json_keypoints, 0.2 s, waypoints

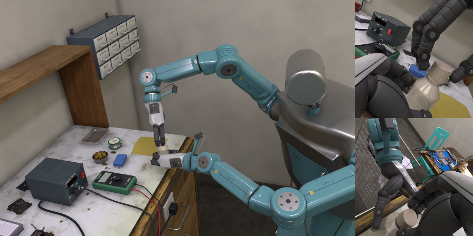R 642 -268 121, 0 0 -100, 38 92 0, 38, tips 15 20 124, 21 72 125, 4 73 125. L 642 -267 56, -9 -94 -34, -100 9 0, 34, tips 15 -20 124, 21 -69 125, 4 -70 125. Camera 962 689 772, -33 -81 -49, -90 42 -9
{"right": {"points": [642.0, -267.8, 241.3, 630.7, -294.4, 121.3, 652.9, -241.2, 121.2], "thumb": [15.1, 20.0, 124.3], "index": [20.9, 72.4, 125.1], "middle": [3.9, 72.7, 124.9]}, "left": {"points": [653.1, -154.3, 96.3, 615.2, -264.1, 55.8, 669.4, -269.3, 55.6], "thumb": [15.4, -20.0, 124.2], "index": [21.1, -69.2, 125.2], "middle": [4.2, -69.7, 124.9]}}

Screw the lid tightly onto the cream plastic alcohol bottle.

{"right": {"points": [642.3, -269.2, 240.2, 643.4, -297.8, 120.3, 640.8, -241.0, 120.2], "thumb": [15.4, 20.2, 124.3], "index": [20.9, 72.3, 125.1], "middle": [3.5, 72.8, 124.9]}, "left": {"points": [653.6, -154.8, 93.9, 623.0, -265.3, 53.2, 662.4, -269.0, 53.0], "thumb": [16.1, -51.2, 114.2], "index": [20.2, -48.7, 118.4], "middle": [3.9, -58.3, 121.8]}}
